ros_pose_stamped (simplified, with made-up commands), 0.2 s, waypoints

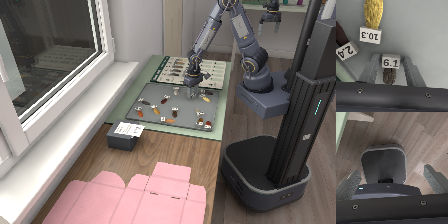R 361 -108 241, 0 0 -100, 0 -100 0, 110. L 176 485 19, 0 0 -100, -41 91 0, 42. Base. Camera -992 1068 815, 77 -29 -58, -35 -94 0
right_pose: {position: {x: 0.3610, y: -0.1083, z: 0.2409}, orientation: {x: 1.000, y: 0.000, z: -0.001, w: 0.000}}
right_gripper: {position: 0.1100}
left_pose: {position: {x: 0.1757, y: 0.4849, z: 0.0193}, orientation: {x: 0.208, y: -0.978, z: 0.000, w: 0.002}}
left_gripper: {position: 0.0423}
base: {forward: 0.0000, left: 0.0000, turn_left: 0.000}

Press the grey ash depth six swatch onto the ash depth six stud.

right_pose: {position: {x: 0.3608, y: -0.1086, z: 0.2409}, orientation: {x: 1.000, y: 0.000, z: -0.002, w: 0.000}}
left_pose: {position: {x: 0.1757, y: 0.4846, z: 0.0193}, orientation: {x: 0.208, y: -0.978, z: 0.000, w: 0.001}}
left_gripper: {position: 0.0223}
